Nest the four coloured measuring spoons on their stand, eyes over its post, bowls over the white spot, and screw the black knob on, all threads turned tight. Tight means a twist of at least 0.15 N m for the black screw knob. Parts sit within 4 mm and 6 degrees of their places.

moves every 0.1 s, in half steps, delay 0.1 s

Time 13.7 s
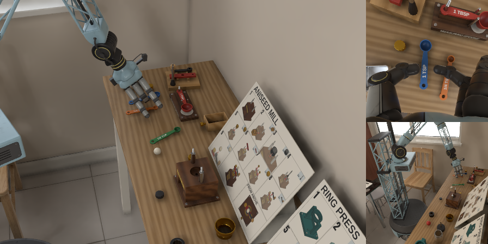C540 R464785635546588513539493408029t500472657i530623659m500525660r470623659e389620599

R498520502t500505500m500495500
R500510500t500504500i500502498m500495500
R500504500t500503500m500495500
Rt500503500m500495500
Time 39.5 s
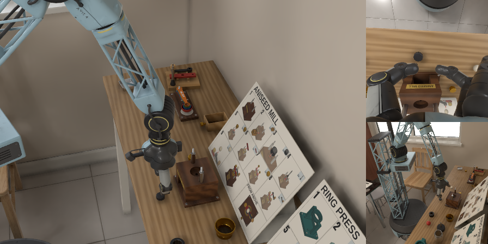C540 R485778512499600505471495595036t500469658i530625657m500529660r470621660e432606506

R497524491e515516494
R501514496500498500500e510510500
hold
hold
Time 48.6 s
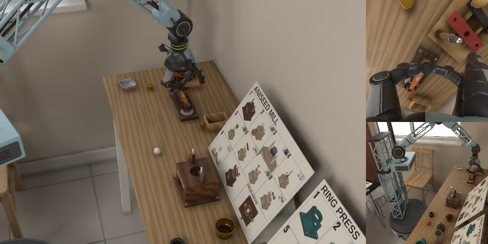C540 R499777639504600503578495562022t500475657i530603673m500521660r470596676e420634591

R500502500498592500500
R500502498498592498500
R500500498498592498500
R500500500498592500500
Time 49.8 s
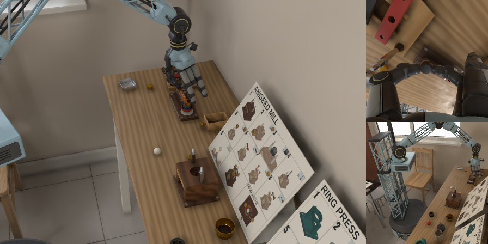C540 R499777639504600496573494432022t500475657i530603673m500520660r470596676e404645610

R500500498500494500500t500501500i500501500m500499500
R500500498500490500500t500499500m500501500
hold
R500502498500488500500t500499500m500501500
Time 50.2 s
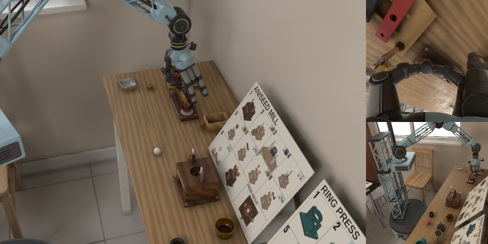C540 R499777639504600496576494435024t500474658i530603674m500521660r470596676e405645609

R500502500500464500500t500499500m500501500
R502500500502440500500t500495500i500501499m500505500r500504498
R502500500502422502500t500495500i500501500m500506500
R500498502500412502500t500495500m500504500
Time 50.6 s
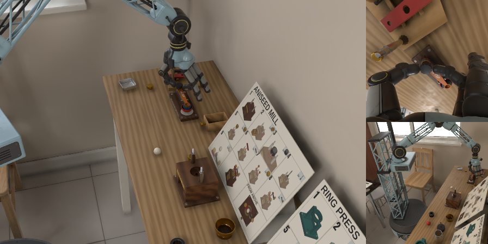C540 R499777639505600498593495463029t500471658i530603673m500524660r470597676e407642606

R500498502500410500500t500499500i500508495r500511494
R500498502502410500500t500501500i500512491r500516490e528478464
R500500500502410502500i500510493r500519487
R500500500502408502500i500510492
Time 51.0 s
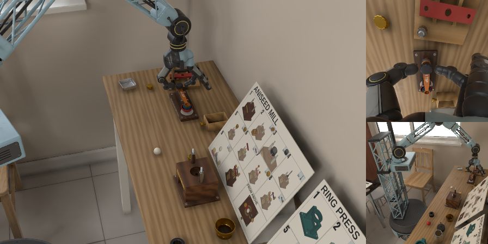C540 R499777639505600501595495531034t500469657i530612667m500527660r470610668e413637599

R500498500502406500500i500510492r500511492
R498500500502414500500i500508493
R498500502500430500500i500506495r500505496
R500500502500454500500
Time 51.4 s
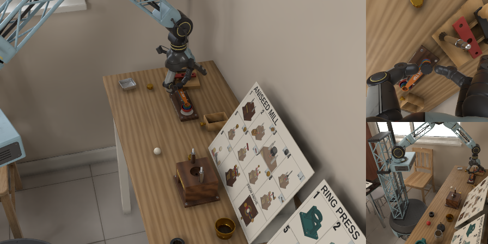C540 R499777639503600504556495583034t500470657i530622659m500527660r470623659e421634590

hold
hold
hold
R500500500502506502500t500504500m500496500
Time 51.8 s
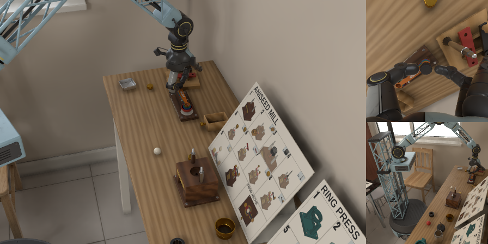C540 R499777640503600504543495590034t500470657i530625657m500527660r470625657e423634588

R500498498502510502500t500505500m500495500
R500500498502508500500m500495500
Rt500504500m500496500
Rt500501499m500495498
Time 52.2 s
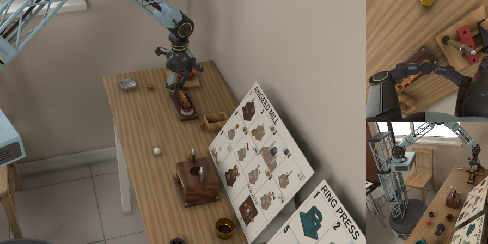C540 R499777639502600505548495588026t500473658i530625657m500523660r470625657e424634587

R500500500500504500500t500508496i500496503m500485492r500496503
R500500500500528500500t500514492i500492506m500477486r500492507
R500500500498554500500t500513493i500492507m500478487r500492507
R500498500498574500500t500513494i500492506m500479489r500492506e465508539
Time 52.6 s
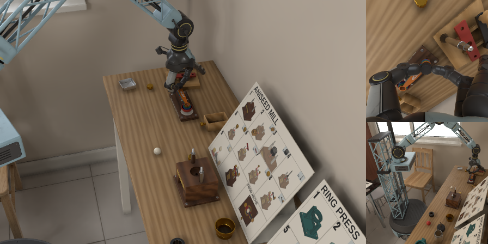C540 R499777639503600505560495580021t500475656i530619662m500520659r470620661e423634588

R500498500500586500500t500512495i500492506m500481491r500492506
R500498498500590500500t500511496i500491506m500483492r500492505
R500500498498590500500t500510496i500497502m500484493r500492505
R500500498498590500500t500509497m500486494r500492505
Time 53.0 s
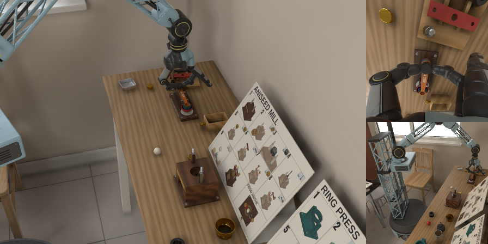C540 R499777639504600502596495527021t500475657i530605672m500520659r470610668e416636596

R500500498498592500500t500508497m500488495r500492505e467526543
R500500498498592500500t500507497i500504498r500492504
R500500498498582500500t500506497m500490495r500495503
R500502498500568500500m500490496r500496502
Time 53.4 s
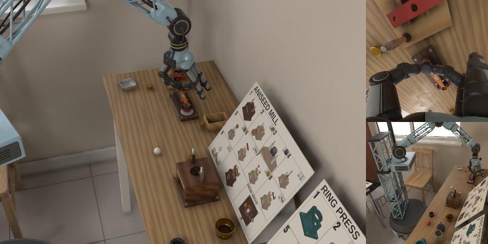C540 R499777639504600498592495460022t500475657i530606672m500520660r470600674e408641605

R500502498500546500500i500501499m500491496r500496501
R500500500500520500500t500506498i500498501r500498501
Ri500497502r500498501
R500500498i500496502r500498501
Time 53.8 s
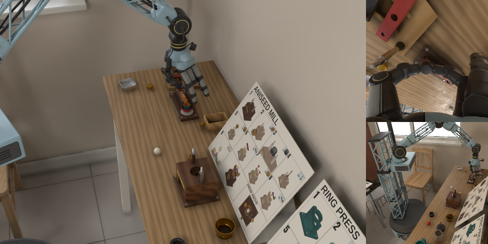C540 R499777639504600497577495436022t500474657i530606671m500520659r470597675e406644608

hold
hold
R500500498500494500500t500505498i500499500m500493497
R500500500500490500500t500502499i500501500m500498499r500501500
Rt500499500m500500501
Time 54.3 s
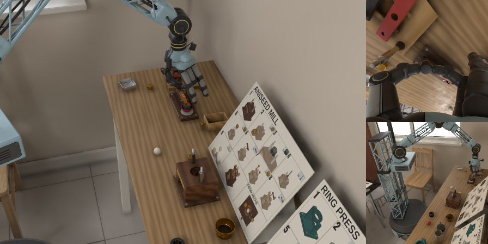C540 R499777639504600497578495438022t500474657i530602673m500520659r470595677e406644608

R500500498500494500500m500501500
R500500500500472502500t500499500e507496493
R500502500502446502500t500499500m500501499
R500502500503428505500t500497500m500503500
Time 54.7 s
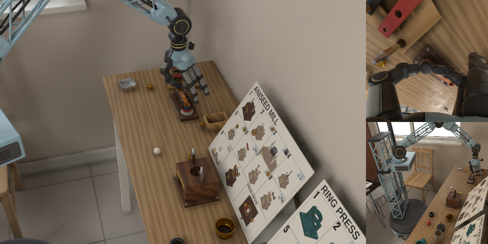C540 R499777639504600497585496447025t500473658i530604673m500522660r470596676e407643607

R502498500503416505500t500495500m500504500
R502498502503410505500t500496500
R500498502501408504500t500499500i500509494m500503500r500513493e531490469
R500500502499406504500i500510493r500516491
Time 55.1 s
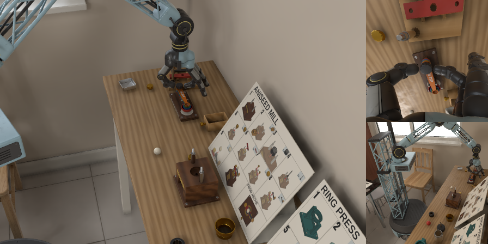C540 R499777639501600500600499505032t500469657i530604673m500525660r470596676e414639599

R498500502500404502500i500510493r500516490
R500498500502404500500i500510492r500513491
R500496500502414500500i500511491r500512491
R500498502502432500500i500510492r500511491
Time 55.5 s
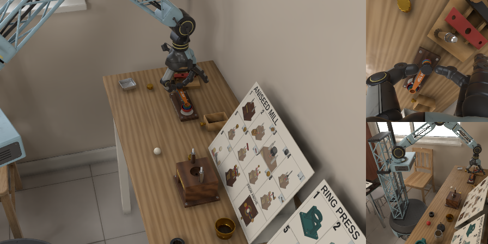C540 R499777639500600500571500570034t500470657i530615665m500527660r470613666e421637593

R498500502500458500500
R498500500500482500500r500504496
hold
hold
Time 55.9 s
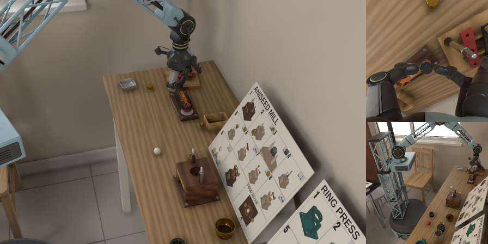C540 R499777640500600500542500591034t500470657i530625657m500527660r470623658e424636589

hold
R502500500500508500500t500504500m500496500
R502500500500512500500t500505500m500495500
R500500500500508500500
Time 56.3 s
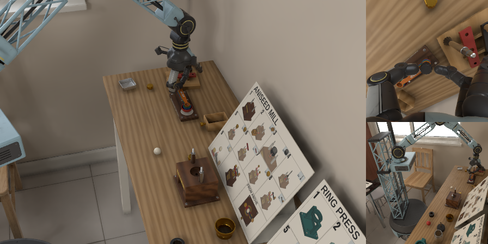C540 R499777640500600500545500589031t500471657i530625657m500525660r470624657e424636589

Rt500499500m500499500
Rt500502499i500499501m500495498r500498502
R500500500500504500500t500508496i500495504m500486493r500494505
R500500500500526500500t500514493i500491507m500479488r500493506
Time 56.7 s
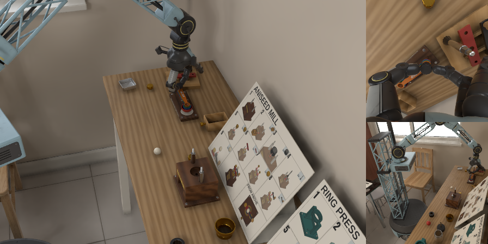C540 R499777640500600500548500588025t500473657i530624658m500521659r470624658e423636590

R502500498498554500500t500512494i500492507m500482490r500492506e482508525
R502500498498576500500t500513494i500492506m500481490r500492506
R500500498500590500500t500513495i500492506m500481491r500492506
R500500498500596500500t500512495i500492505m500483492r500492505
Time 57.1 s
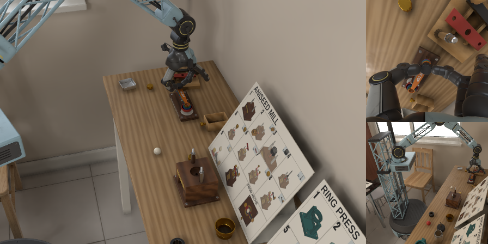C540 R499777639500600500581500559021t500475657i530614666m500519658r470614665e420637594

R500500498498596500500t500511496i500492505m500484493r500492505
R500500498498596500500t500509496i500492505m500486494r500492505e470518536
R500500498500594502500t500508497i500492505m500488495r500492505
R500502498500592502500t500507497i500493504m500489495r500492505
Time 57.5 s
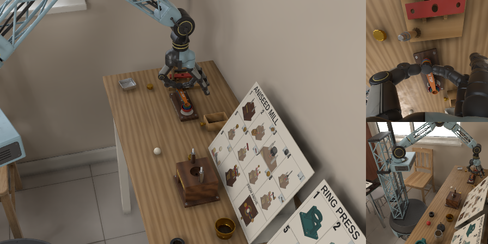C540 R499777639500600500599500489021t500475657i530605672m500520659r470605671e414640600

R501500496498580500500i500496502m500489496r500492504
R500500498498564500500t500506497m500490496
R500502498500540500500i500498500m500491496
R502502498500516500500t500506498i500498501r500498501
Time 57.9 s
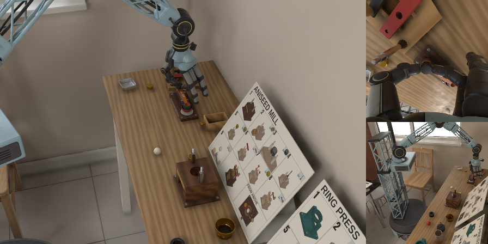C540 R499777639500600500579500439022t500475657i530599675m500520659r470596676e409643605

Ri500497501
Ri500497501
Rt500506498m500492497
R500500498500496500500t500503499i500501500m500496499
R500500498500492500500t500500499i500503499m500500501
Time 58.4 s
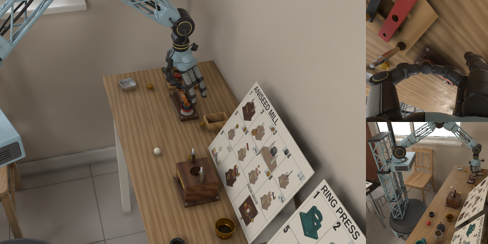C540 R499777639500600500577500436022t500474657i530595676m500520659r470595676e409644606

R500502500500492500500t500499500m500501500
hold
R500500500500480500500t500499500m500501499e505498497
R500500500502452500500t500498500m500502500
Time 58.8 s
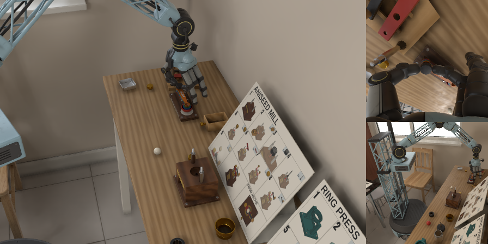C540 R499777639500600500579500439025t500473657i530598675m500521659r470595676e409643606

R502500500502430500500t500496500m500504500
R502500500502416500500t500495500m500504500e520488477
R500498502500408500500m500502500
R498498502500406500500t500499500i500506497m500502500r500507496
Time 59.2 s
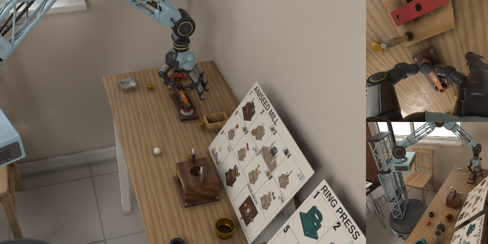C540 R499777639500600500598500482031t500470657i530598675m500524659r470595676e413641602

R500498502502408500500t500501500i500516490r500517491
R500500500502406500500t500502501i500516490m500502501r500520488
R500500502500404500500i500516489r500516490
R498498502500410500500i500513491r500513490
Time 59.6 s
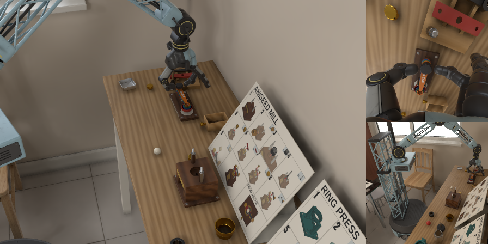C540 R499777639500600500586500551033t500469657i530610668m500526659r470609669e418638595

R498498500502428500500i500510492r500510492
R500498498502450500500i500506495r500507494
R500500500500476500500i500503497r500504496
hold
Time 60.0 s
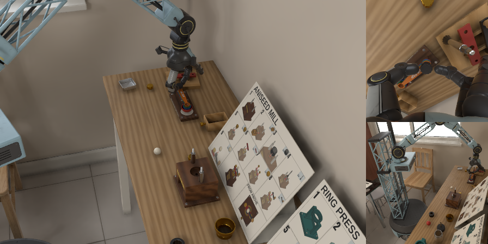C540 R499777639500600501546500589033t500470658i530623659m500527660r470622659e423636590

hold
Rr500501499
Rt500503500m500497500
R500500500500508502500t500505500m500495500
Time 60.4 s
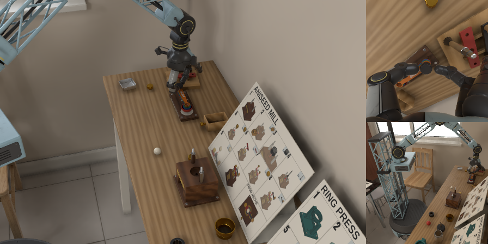C540 R499777640500600500543500590033t500470658i530624657m500527660r470624657e423636590

R500498498500510502500t500505500
R500498498500506500500t500501500m500495500
Rt500502498i500499501m500496498r500499502
Rt500507495i500495505m500488493r500496503
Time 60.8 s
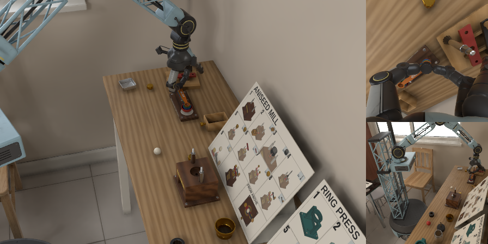C540 R499777639499600500548500588025t500474658i530624657m500522660r470624657e423636590

R500500500500510500500t500513493i500493506m500480488r500493506
R500500500498536500500i500493506m500482490r500492506e485504520
R500498498498560500500t500513495i500492506m500482491r500492506
R500498498500580500500t500512495i500492506m500483492r500492506
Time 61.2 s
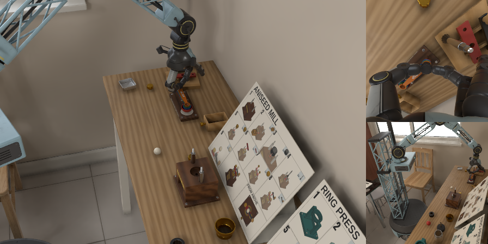C540 R499777639499600500558500581021t500475657i530618662m500520658r470619662e422637592

R500498498500592500500t500510496i500492506m500484493r500492505
R500500498498594500500t500509496i500492505m500485494r500492505
R502500498498594500500t500508496i500492505m500487494r500492505e470518536
R500500498498594500500t500507497i500493504m500488495r500492505
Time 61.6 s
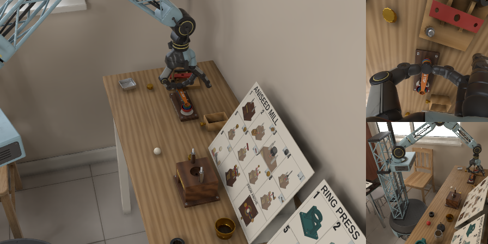C540 R499777639500600500596500529021t500476657i530610669m500520659r470609668e417639597

R500500498498594500500i500493504m500490495r500492504
R500500498500590500500t500506497m500490496r500492504
R500500498500576500500t500506498i500495502m500491497r500493504
R500500498498558500500r500495503
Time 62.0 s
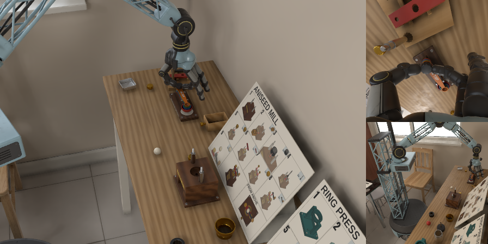C540 R499777639499600500592500460021t500475657i530601674m500520659r470600673e411642604

R502500498500532500500t500506498i500497501m500492497
Rt500505498i500496502
R500500498500500500500m500493497
hold
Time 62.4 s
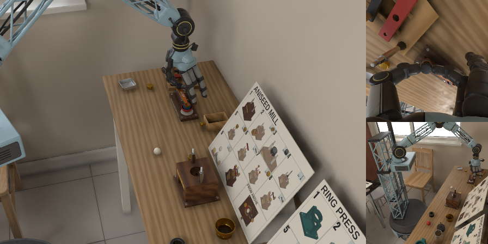C540 R499777639500600500577500436022t500475658i530597675m500520659r470595676e409643606

Rt500504498i500499500m500495498
R500502498500494500500t500501499i500501499m500498499
R502502498500490500500t500499500m500501500
hold
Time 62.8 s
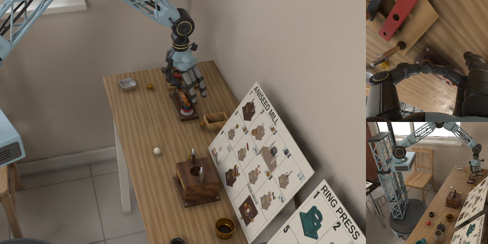C540 R499777639500600500578500438022t500474658i530594676m500520660r470595676e409643606

R500500500500494500500t500499500i500501500m500501500
R500500500500472500500m500501500
R500500500502446500500t500497500m500503500e512492488
R500500500502426502500t500495500m500505500
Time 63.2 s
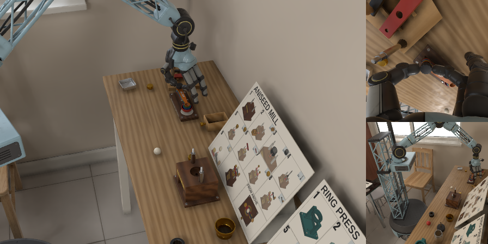C540 R499777639500600499585500447026t500472658i530596676m500522660r470595676e410643605

R500500500500412500500t500495500m500504500
R502498502502406500500t500498500i500510494m500503500r500511494
R500498502502406500500t500501500i500517490m500502500r500519490
R500498502502406500500t500502500i500519488r500520488
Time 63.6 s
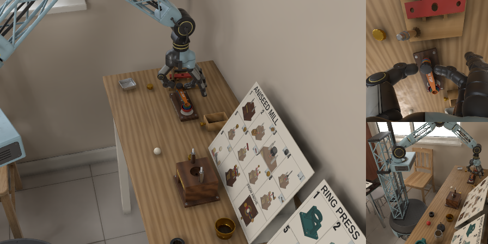C540 R499777639499600500600501507034t500468658i530598675m500526660r470596676e415640600

R498500502500404500500i500515490r500516489
R498500502500404500500i500512491r500511491
R500498500502416500500i500509493r500512490e520492475
R500498500502434500500i500506495r500509492
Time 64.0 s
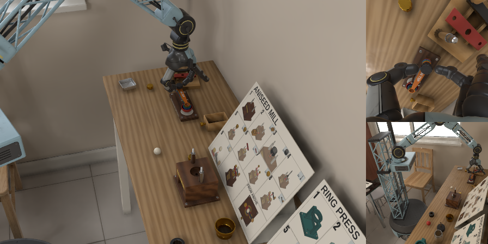C540 R499777639500600499570500572034t500470658i530618662m500527660r470616665e420637593

R498500500500460500500r500504496
hold
R500500500i500501499
hold
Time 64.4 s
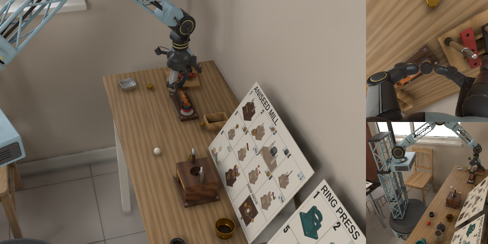C540 R499777639500600500542500591034t500470658i530624657m500527660r470624657e423636590

Rt500501500
R500500500500504500500t500504500m500496500
R500500500500510500500t500505500m500495500
hold
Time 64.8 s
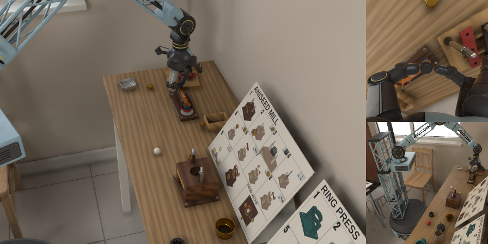C540 R499777640500600500545500589030t500472658i530624657m500526660r470624657e422636591

R500500500500504500500t500499500m500499500
Rt500503498i500497503m500493497r500497502
R500500502t500510495i500495505m500483491r500494505
R500500500500520500500t500517491i500493506m500475485r500492506
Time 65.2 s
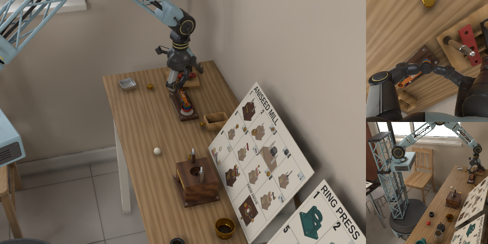C540 R499777640500600500547500588024t500473657i530623658m500521659r470623658e422636591

R500500500500546500500t500515493i500492506m500479488r500492506
R500500498500570500500t500515493i500492506m500479489r500492506
R500498498500586500500t500513495i500492506m500481491r500492505
R500500498498594502500t500512495i500492505m500483492r500492505
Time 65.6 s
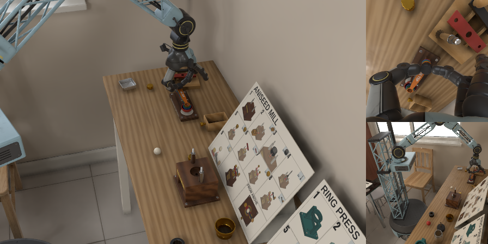C540 R499777639500600500578500563021t500475657i530614665m500520658r470613665e420637594

R500500498498596502500t500511496i500492505m500484493r500492505
R500500498498596500500t500509496i500492505m500486494r500493504
R500500498498594500500t500508496i500492505m500487494r500493504e473516532
R500502498498592500500t500508497i500492505m500488495r500493504
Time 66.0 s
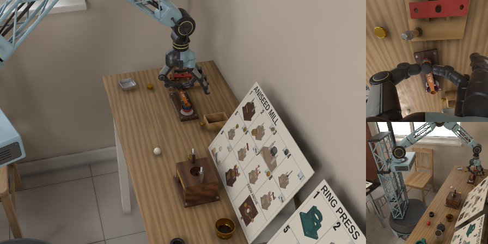C540 R499777639499600500600501495021t500475657i530605671m500520659r470604671e415640600

R500502498500584500500t500507497i500495503m500489496
R500500498500570500500m500490496r500495503
R500502498500548500500t500506497r500495503
R500502498498522500500m500491496
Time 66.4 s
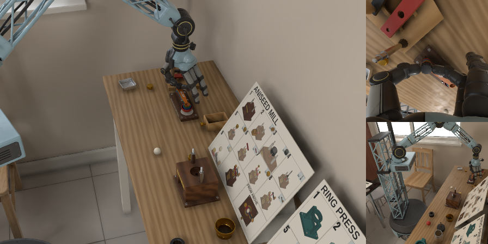C540 R499777639499600500580501441022t500475657i530599675m500520659r470598675e410643605

hold
hold
hold
R500500500502494500500t500504499m500495498e500502502
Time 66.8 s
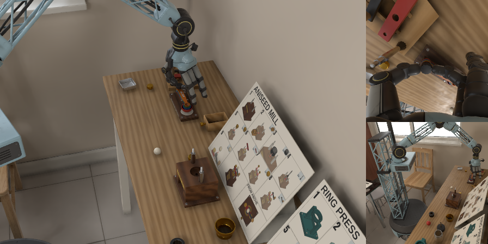C540 R499777639500600500577500436022t500475657i530599675m500520659r470595676e409644606

R500500500502490500500t500501500m500499500
Rt500499500m500501500
R502502498500492500500
R502502500500472500500t500499500
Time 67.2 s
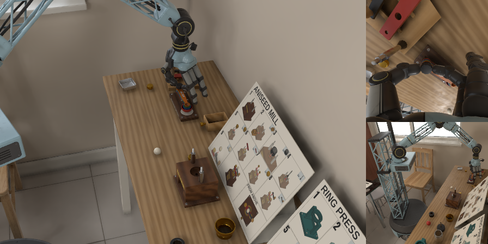C540 R499777639499600500580501440025t500474658i530599675m500522659r470595676e409644606

R500500500500448500500t500499500m500501500
R500498500500426500500t500496500m500504500
R500500502502412500500
R500500502502408500500i500505497m500504500r500506497
